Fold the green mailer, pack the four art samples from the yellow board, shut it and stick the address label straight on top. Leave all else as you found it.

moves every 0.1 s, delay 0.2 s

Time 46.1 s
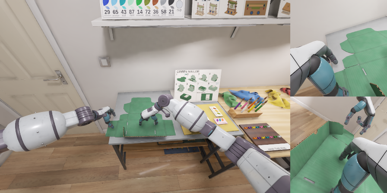C542 R500676362498600494400497497069t521491652i524608657m509554593e606624292 L437662365537593499509495401055t522493653i522391655m508446593e341577259

R469513498500498496500t501496500i500510499 L465502515495498483500m500500501
R471513498i499513499 L467503515496498484500t499502500i499499500
R473513498500499496500i498512499 L468503514496498485500e498501495
R473512498i498513497 L469503514496498486500t500498500i500501500e501513492
R472512498501499496500i498512497 L469505515495498485500i500501500e505527491
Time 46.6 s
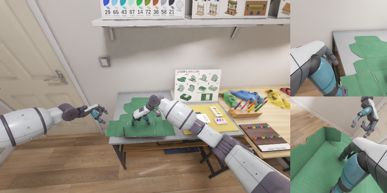C542 R486676362497600493400497494077t521486652i524611657m509554593e596627297 L421662371561579493509484402050t521490653i521394655m508446593e339572256

R471513498501499496500i498513496 L470508519495497483500e510535496
R478514498 L477513525495497481500t500497500i500502500
R489516499 L486516531495496481500t500493500i500506500m500500498
R497517499t500503501i500504499 L497520537494496481500t500499500i500501499m500499500
Rt500504501i500502500 L504524541494495482500t500502500m500499500
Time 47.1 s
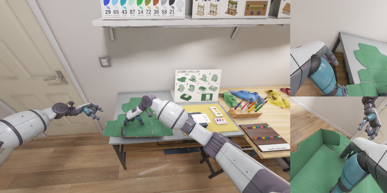C542 R476676362498600494400498493083t521484651i522621654m508554593e589628300 L410663380580559490507475404047t522488653i521396655m508446593e343585255

Ri500500501 L507527544494495482500m500500501
Rt500504501 L507527544494495482500t500502500i500499500
Rt500505502 L506519531496497488500
Rt500506502i501500500 L504509515498498495500
hold
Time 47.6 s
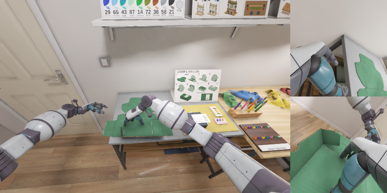C542 R475676361497600494400497493083t522483651i522620655m509554593e588628299 L412674401595529491503462407047t522488653i521396654m508446593e368608276

R498517498500500496500t499507502
hold
hold
Rt500508502 L499502503500500500500
L499503503e499497502
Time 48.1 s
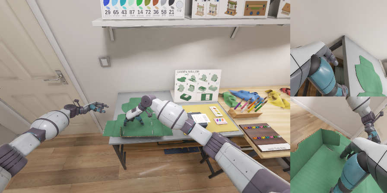C542 R475676362498600494400497493083t522484651i522620655m509554593e588628300 L412674402596528492504462407047t522488653i521396654m508446593e368608276

Rt499508502i500499500
Rt499509502i500498500
hold
Ri501497501
Rt499510502i501496501
Rt499511503i501495502
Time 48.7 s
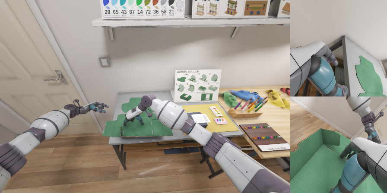C542 R475676362498600494400497493083t522484651i522621655m509554593e588628300 L412674402596528492504463407047t522488653i521396654m508446593e368607277

Rt499510502
Rt499508502i501494502
Rt499507501
hold
Ri501496501
hold
Ri501497500
